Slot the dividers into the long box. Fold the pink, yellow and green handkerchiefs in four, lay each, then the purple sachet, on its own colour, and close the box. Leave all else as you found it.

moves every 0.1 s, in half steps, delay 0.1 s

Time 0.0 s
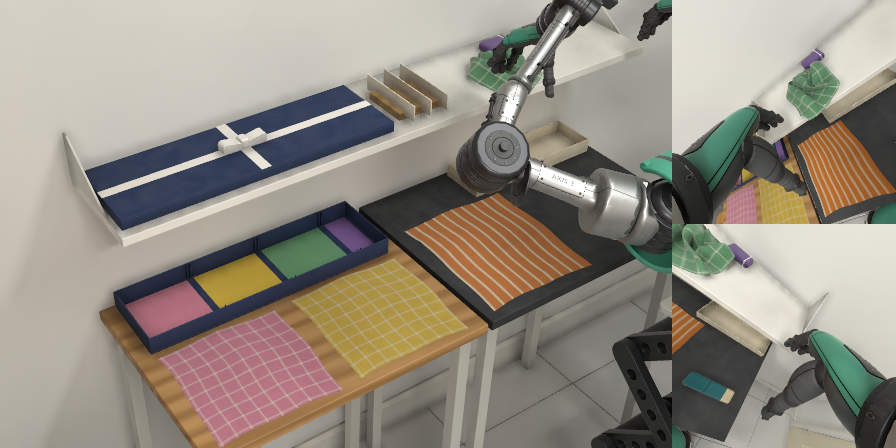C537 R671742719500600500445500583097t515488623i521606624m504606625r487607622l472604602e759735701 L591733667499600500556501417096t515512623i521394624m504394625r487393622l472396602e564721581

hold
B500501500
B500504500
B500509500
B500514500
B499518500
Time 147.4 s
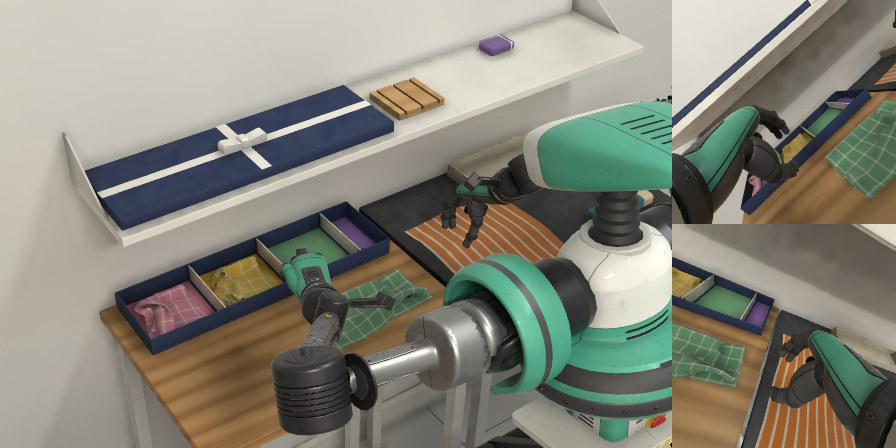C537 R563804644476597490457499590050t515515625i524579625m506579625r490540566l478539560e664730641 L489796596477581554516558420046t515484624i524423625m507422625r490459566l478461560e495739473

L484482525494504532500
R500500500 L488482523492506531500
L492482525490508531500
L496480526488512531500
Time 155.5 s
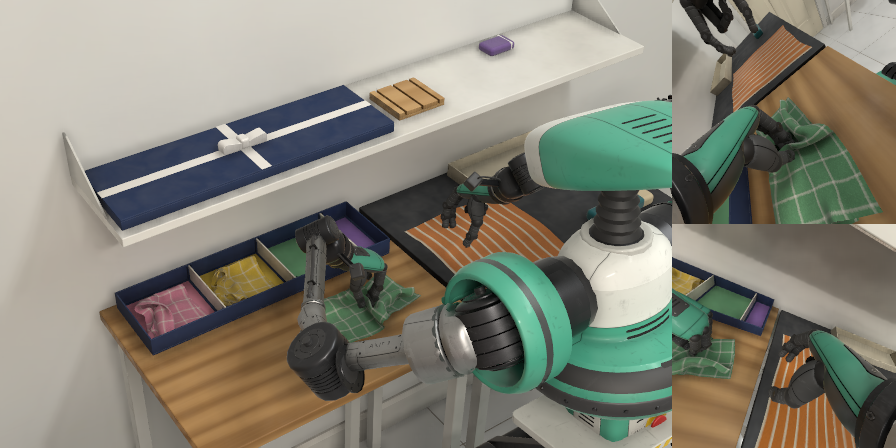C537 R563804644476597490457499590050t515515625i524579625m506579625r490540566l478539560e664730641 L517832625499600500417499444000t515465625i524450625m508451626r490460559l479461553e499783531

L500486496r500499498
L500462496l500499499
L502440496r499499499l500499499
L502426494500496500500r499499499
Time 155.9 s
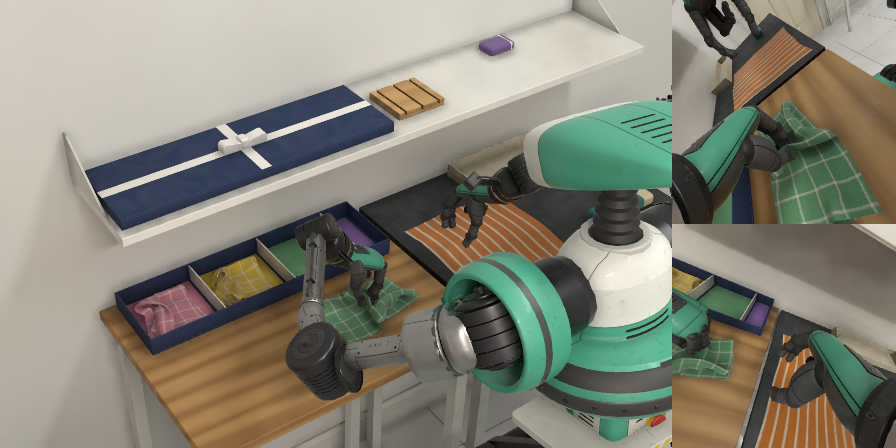C537 R563804644476597490457499590050t515515625i524579625m506579625r490540566l478539560e664730641 L517827624499600500417499444000t515465625i524450625m508451626r490459557l479459552e498781530

L503422492500490500500l500499499
L501422488500476500500r500499499
L499424484498462498500
L499426480498450498500
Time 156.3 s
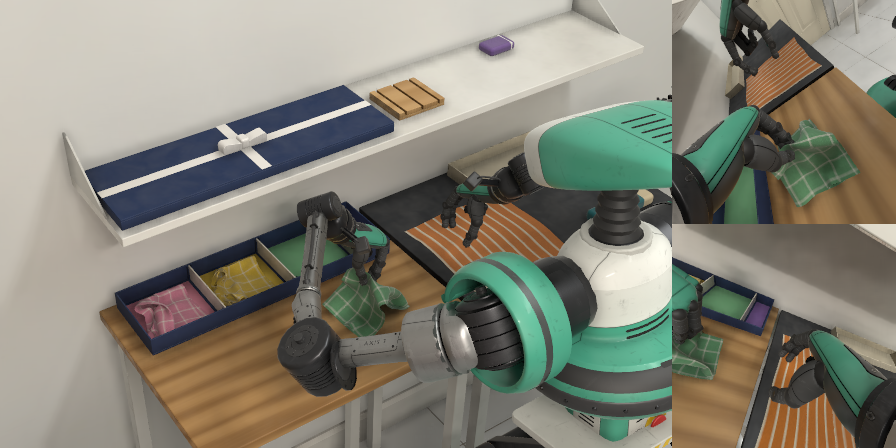C537 R563804644476597490457499590050t515515625i524579625m506579625r490540566l478539560e664730641 L518812622499600500424499435000t515465625i524450625m508451626r490458556l478458551e494776526

L500430478500448498500
L501444482500458500500
L499462488498470500500
L500480496498484500500
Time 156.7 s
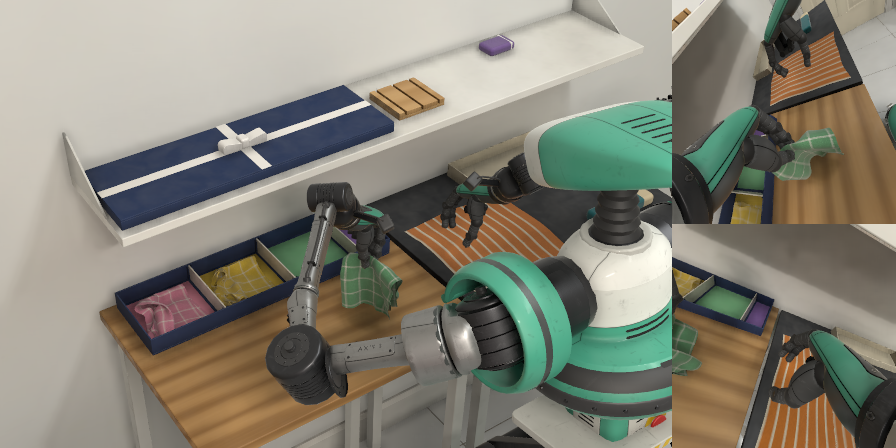C537 R563804644476597490457499590050t515515625i524579625m506579625r490540566l478539560e664730641 L518798618500600499450499413000t515465625i524451625m508451626r490457556l478458551e491773519

hold
hold
hold
hold
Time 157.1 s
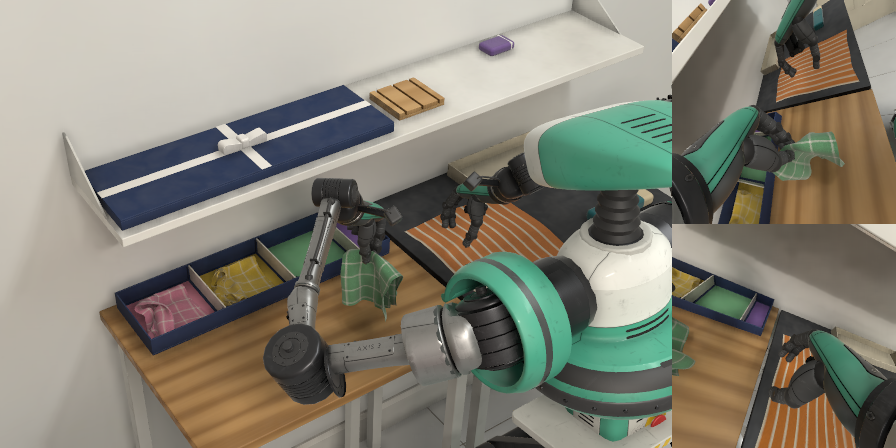C537 R563804644476597490457499590050t515515625i524579625m506579625r490540566l478539560e664730641 L518798618500600499452499412000t515465625i524451625m508451626r490457556l478458551e491772519

hold
hold
hold
hold
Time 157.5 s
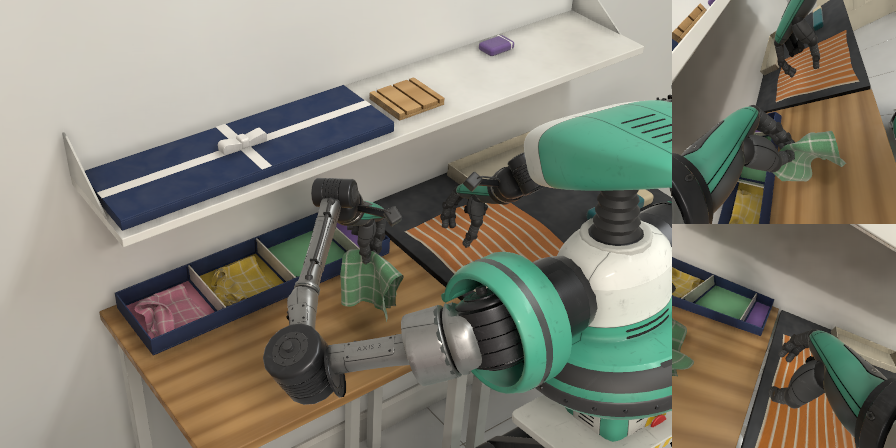C537 R563804644476597490457499590050t515515625i524579625m506579625r490540566l478539560e664730641 L518798618500600499452499412000t515465625i524451625m508451626r490457556l478458551e491772519

hold
hold
hold
hold
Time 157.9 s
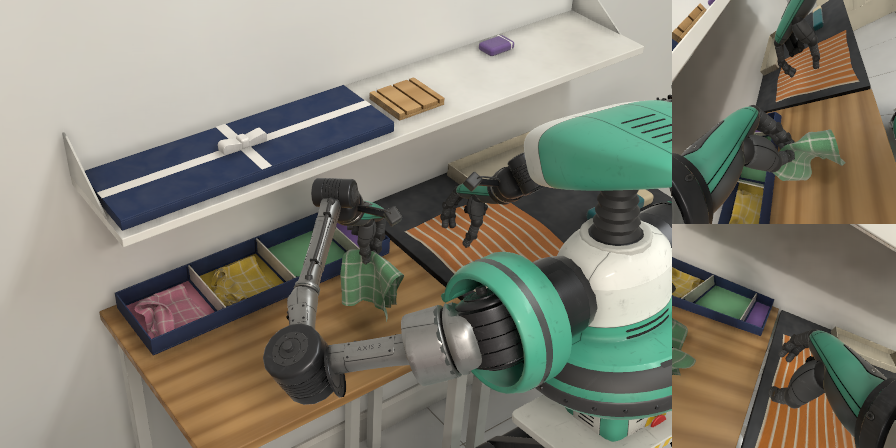C537 R563804644476597490457499590050t515515625i524579625m506579625r490540566l478539560e664730641 L518798618500600499452499412000t515465625i524451625m508451626r490457556l478458551e491772519

hold
hold
hold
hold
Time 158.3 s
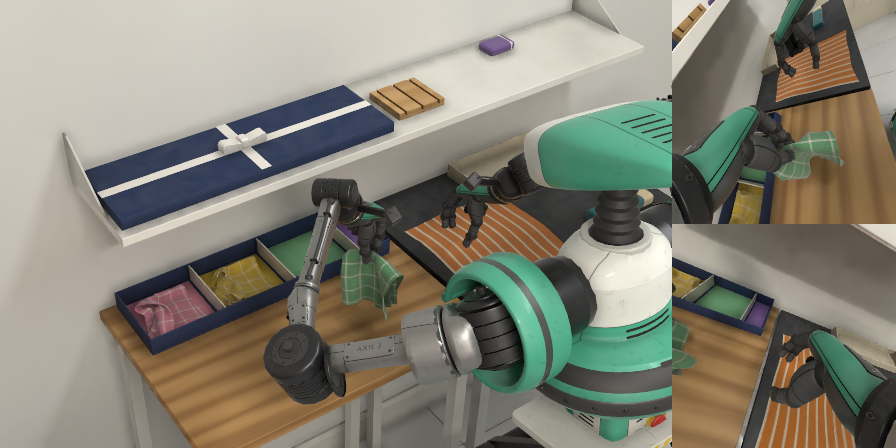C537 R563804644476597490457499590050t515515625i524579625m506579625r490540566l478539560e664730641 L518798618500600499452499412000t515465625i524451625m508451626r490457556l478458551e491772519

hold
hold
hold
hold
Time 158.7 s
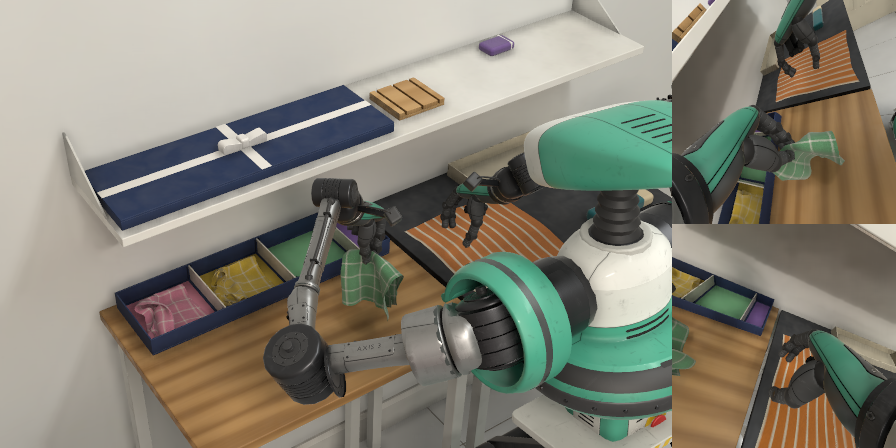C537 R563804644476597490457499590050t515515625i524579625m506579625r490540566l478539560e664730641 L518798618500600499452499412000t515465625i524451625m508451626r490457556l478458551e491772519

hold
hold
hold
hold
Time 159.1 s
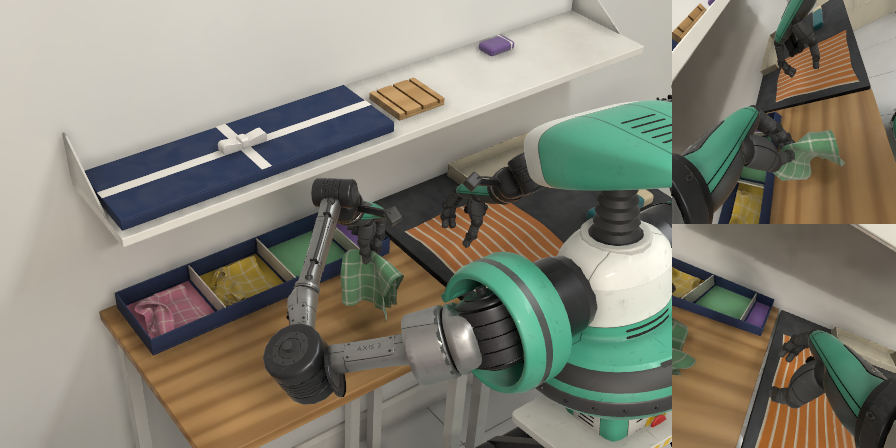C537 R563804644476597490457499590050t515515625i524579625m506579625r490540566l478539560e664730641 L518798618500600499452499412000t515465625i524451625m508451626r490457556l478458551e491772519

hold
hold
L498498498500490500500e495492492
L498498498500478500500
L496500496500460500500
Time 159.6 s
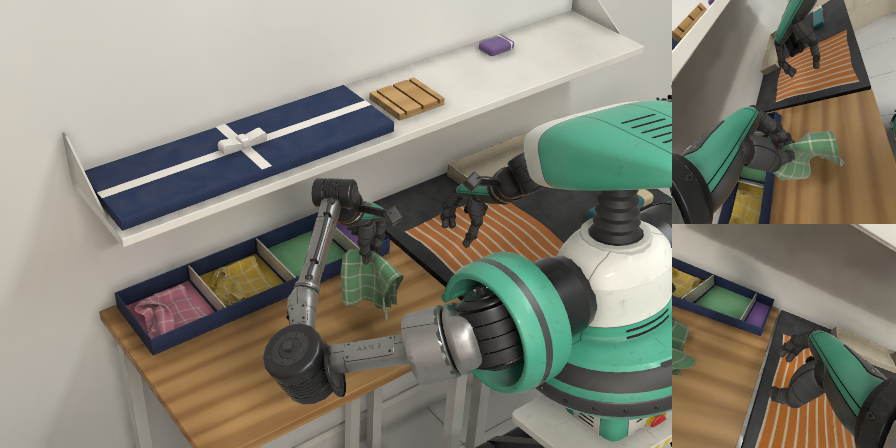C537 R563805644476597490457499590050t515515625i524579625m506579625r490540566l478539560e664731641 L518798618500600499456499410000t515465625i524451625m508451626r490457556l478458551e490771518

L494502494500446500500
L494502494500434500500
L494500494500430500500
L494502494500428500500
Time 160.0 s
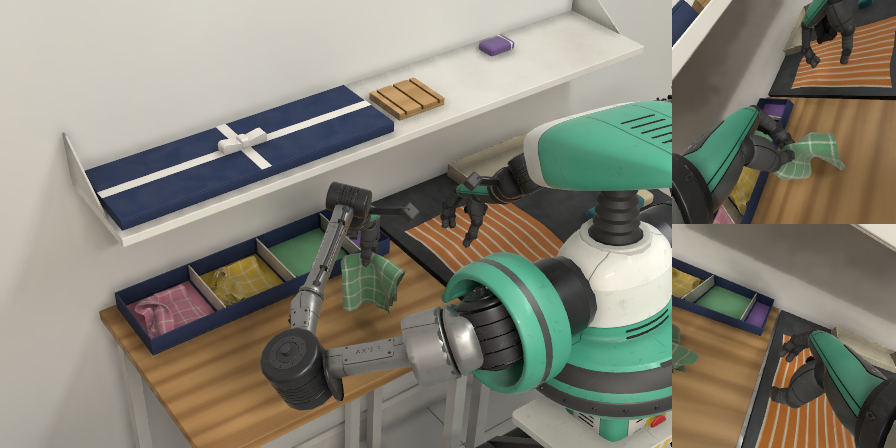C537 R563804644476597490457499590050t515515625i524579625m506579625r490540566l478539560e664730641 L517798617501600499494499400000t515465625i524451625m508451627r490457556l478458551e490771515

L492504495502430502500
L490514505504436502500
L483524517508444505500
L478538532514458507500
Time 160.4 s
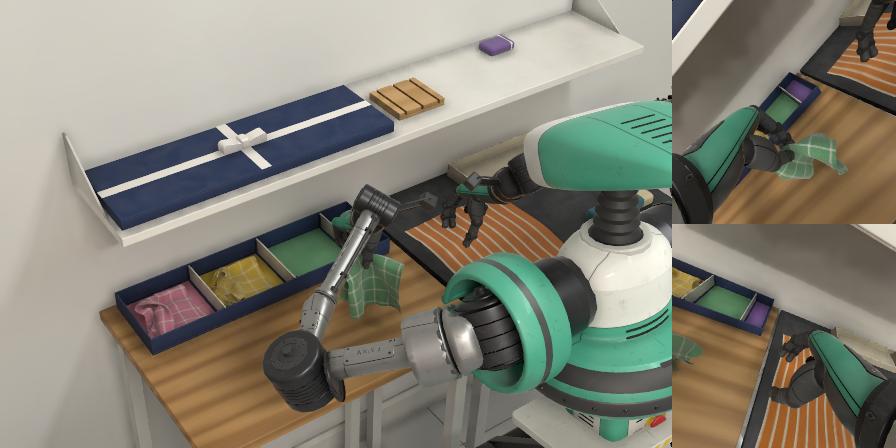C537 R563804644476597490457499590050t515515625i524579625m506579625r490540566l478539560e664730641 L514801618499600503544503410000t515465625i524451625m508451627r490457556l478458551e491775518

L471544544517472511500
L464542555521484514500
L461538561525492516500e511518513
L459532563525498516500
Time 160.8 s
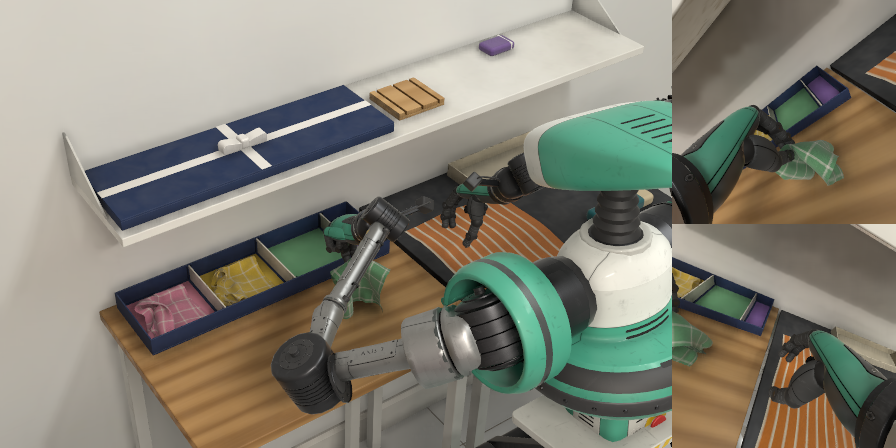C537 R563804644476597490457499590050t515515625i524579625m506579625r490540566l478539560e664731641 L508808627491599514555517418000t515465625i524451625m508451627r490457556l478458551e494780521

R500498500t500498500i500501500m500501500 L457530563525500518500
R504492502500504500500t500493500i500507500m500507500 L457526565523500516500
R510484507500506502500t501487500i500512500m500513500 L457524567521500514500
R517472513500510502500t501484500i500516500m500516500 L457520567519500511500
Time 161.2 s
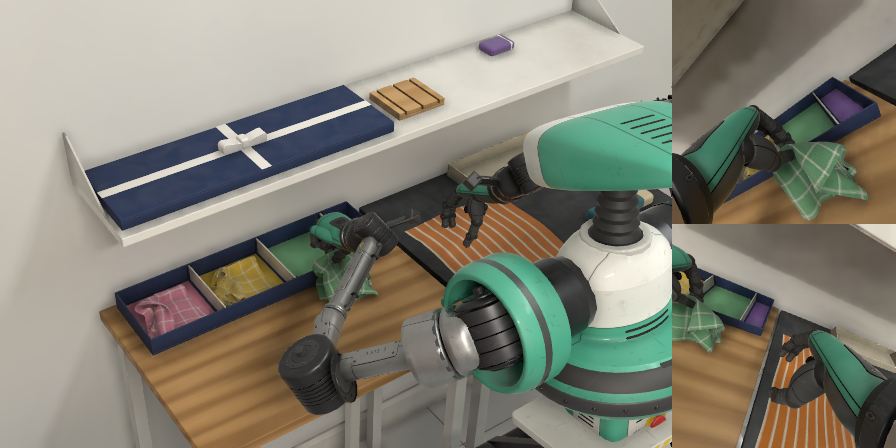C537 R563804644476597490459499591058t514511625i524583626m506583625r490540566l478539560e665730641 L498813641480594529553535423000t514465625i524451625m508451627r490457556l478458551e497783525

R525460518502516504500t500484499i499513500m500516499 L457520567517500511500
R530446522502522504500i500509500m500510500 L459522563513500509500e519506540
R538434529502526504500t500495500i500505500 L459522561510502507500
R544422535504530506500 L462526555508502505500
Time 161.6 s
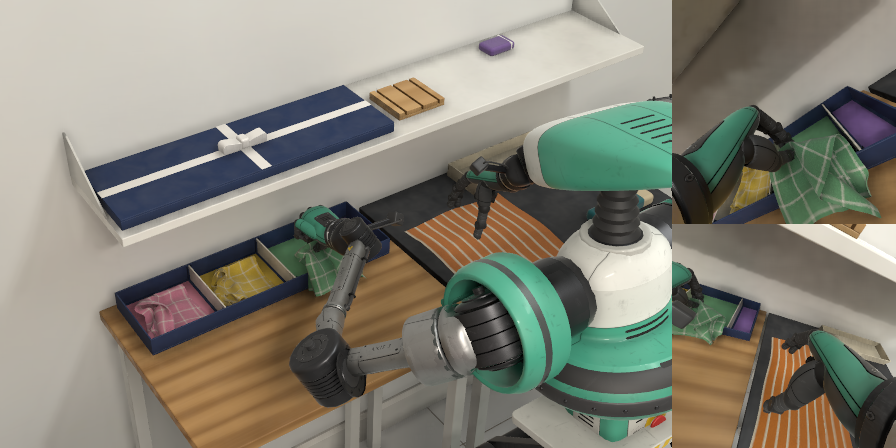C537 R568795648472596494470497595093t515493624i524600626m507601625r490540566l478539560e672728639 L489817654474589538550546427000t514465625i524451625m508450627r490457556l478458551e501785533

R549414538504534506500e544482477 L466530552506500504500
R553410538503536508500e542482475 L471536544
R553408540504536506500e540484477 L475538536
R553408540504536506500e534486478 L480538529
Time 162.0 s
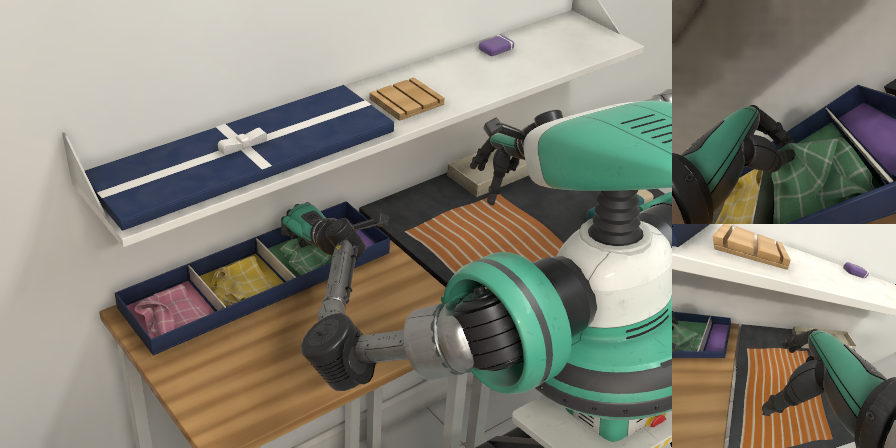C537 R579775658466594505497493600094t515492624i524601626m507601626r490540566l478539560e682725634 L482824665472587541549549428000t514465625i524451625m508450627r490457556l478458551e506785542

R551408540504536506500e528484480 L484534523502500500500t502478492
R551408542503536508500 L489524515t502484494i499502498m497505495r500501502l500501501
R549410544504536506500 L493514508t501496498i500493500m498495498r500501503l501502506
R543418547504534506500 L498508502t501504499i501486501m499487499r500502508l501502505
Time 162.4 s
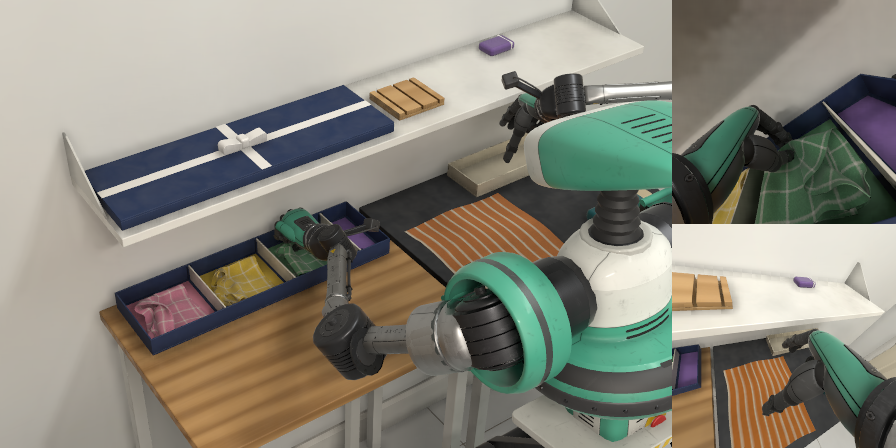C537 R590757666463592516522492597094t515492624i524601626m507601626r490540566l478539560e687723630 L480829668472587542549550429000t514463624i524448625m507448626r490458558l478459552e509786546

R536428555504534506500 L498500500t501507500i500488500m499488499r500501505l501501507
R527442564504532506500 L500484496t501510501m499491500
R519452572504532506500 L505470492t500509501i499498500m500497500r500500502l500501502
R510466581504530506500 L509456489r500500502l500500501
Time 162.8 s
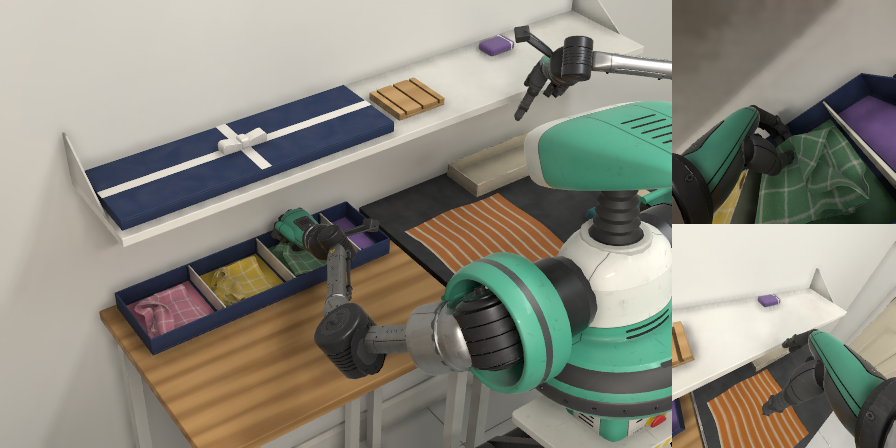C537 R595745677463590525541492591094t515492624i524601626m507601626r490540566l478539560e685720630 L480827668472587542549550429018t515469624i524436625m506436625r490459563l479461559e508786545

R502478588504528506500e459478513 L511450481498502500500t500503500i500498500m500498500r500500502
R497486596504528504500e451478514 L519450461494504496500t500506500i500492500m500492500r500500502
R493492600504526504500e443482518 L530454440489508491500t500506500m500492500e454478444
R489496601504526504500e436488519 L546460413483514485500i500494500e447472426
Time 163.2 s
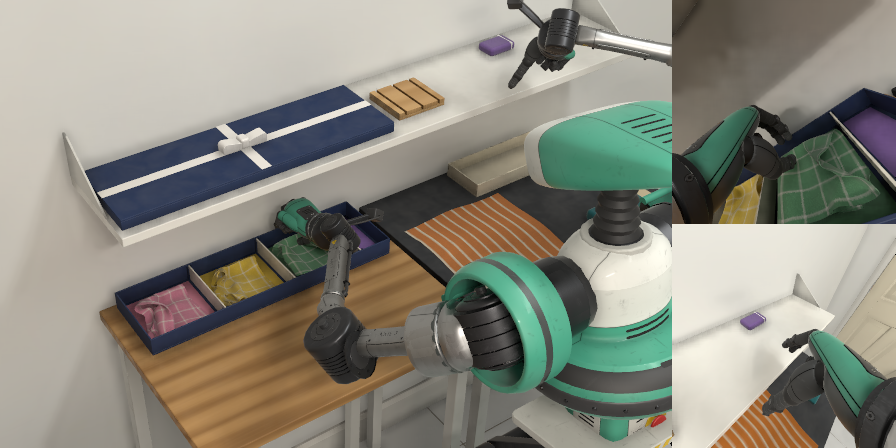C537 R595741699466588533560493580094t515492624i524601626m507601626r490540566l478539560e675716633 L484817660476589539548546426031t515476624i524430625m506430625r490460566l479461559e502783537

R489494601506526506500 L556462394479518480500e446466414
R491494600506526506500 L553468382480524476500e447460400
R491494598506526506500 L541470381484532475500
R490494585506522504500 L520470389490540471500
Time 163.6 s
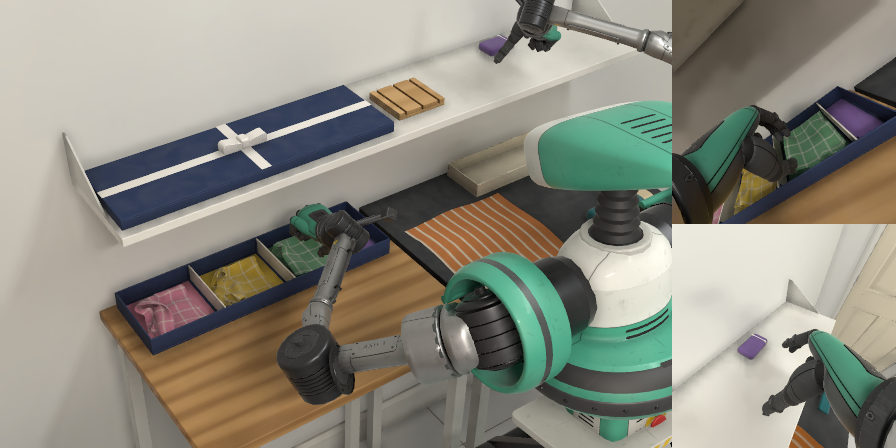C537 R593739719469586541574495567094t515492624i524601626m507601626r490540566l478539560e659715637 L495811638494595531541530414036t515478624i524428625m506428625r490460566l479461559e492775517

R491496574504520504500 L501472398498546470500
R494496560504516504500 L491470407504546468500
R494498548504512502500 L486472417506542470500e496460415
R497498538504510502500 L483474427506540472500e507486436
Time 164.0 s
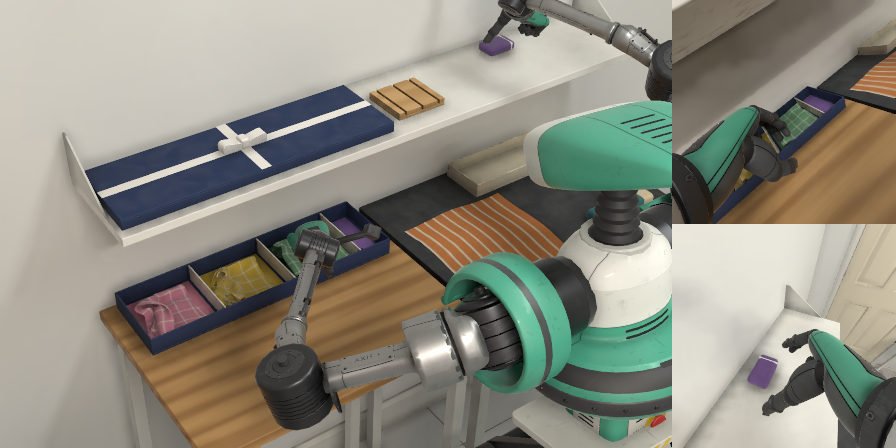C537 R592739732472585545581496558094t515492624i524601626m507601626r490540566l478539560e645716638 L497806618522593529518525405036t515478624i524428625m506428625r490460566l479461559e488764497

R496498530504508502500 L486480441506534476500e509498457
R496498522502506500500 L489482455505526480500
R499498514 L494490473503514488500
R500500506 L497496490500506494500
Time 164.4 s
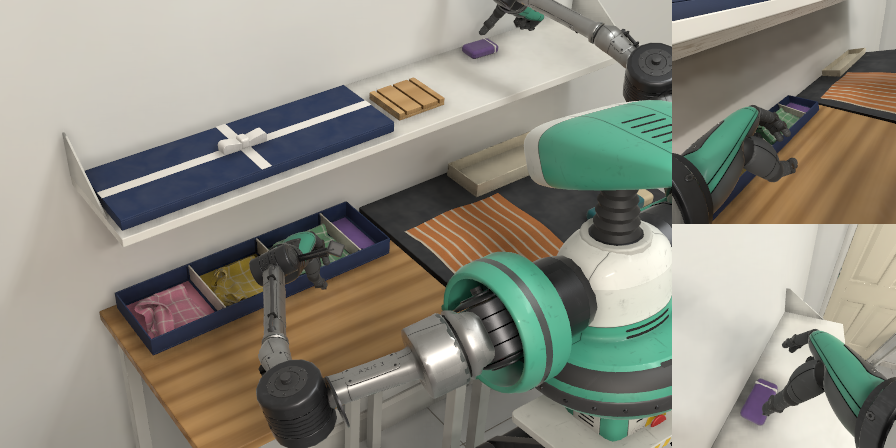C537 R591739737474584547584496554094t515492624i524601626m507601626r490540566l478539560e637718638 L496803609538589527504527404036t515478624i524428625m506428625r490460566l479461559e490763490

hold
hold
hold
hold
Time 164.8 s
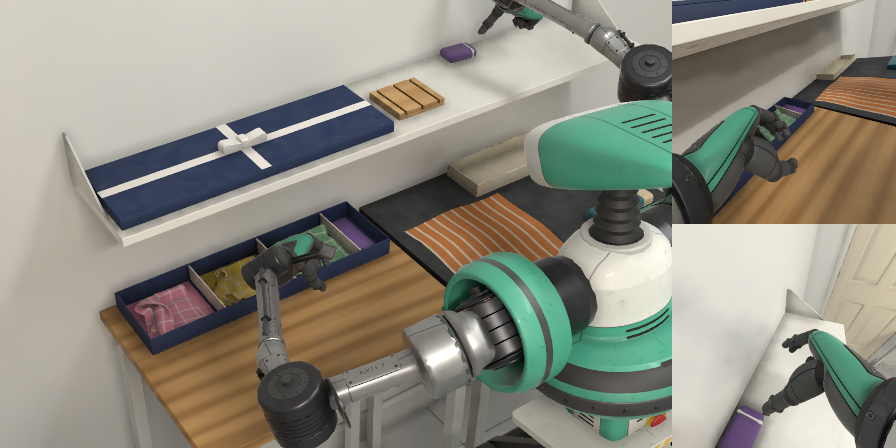C537 R591739737474584547584496554094t515492624i524601626m507601626r490540566l478539560e637718638 L496802608540588526503527404036t515478624i524428625m506428625r490460566l479461559e490764490

R490500495
R477502492
R455504485502502502500
R439506481
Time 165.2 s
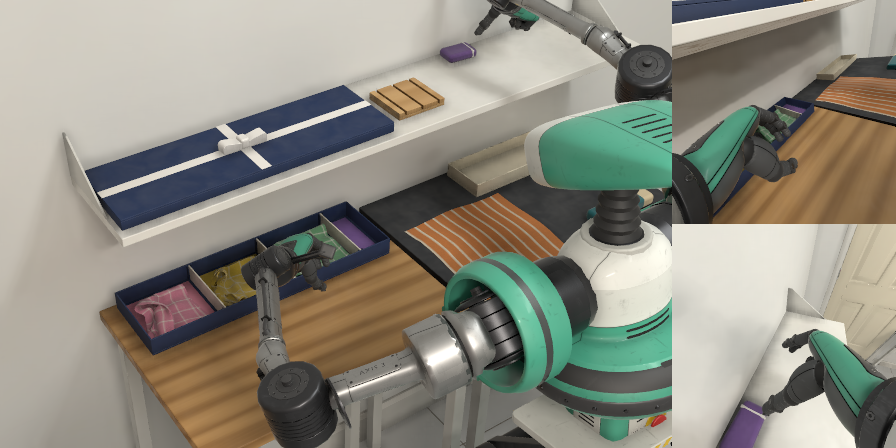C537 R585739735473584548584496554094t515492624i524601626m507601626r490540566l478539560e634718637 L496802608539588526503527404036t515478624i524428625m506428625r490460566l479461559e490764490

R431512479
R435518481500502500500
R451526488
R468536498
